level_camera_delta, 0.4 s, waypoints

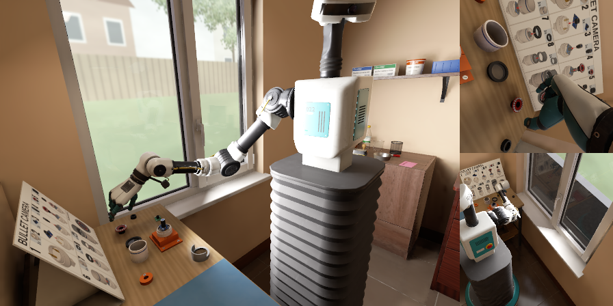R -429 431 727, -44 88 20, -43 0 -90, 44, tips 15 6 125, 15 86 125, 7 44 74, -10 40 66, -21 39 60. Base. Camera 520, -1 28 96, 100 5 0

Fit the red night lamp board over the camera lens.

R483561506501496501499t500500500i500500500m500500499r500500500l500499500 B500500500
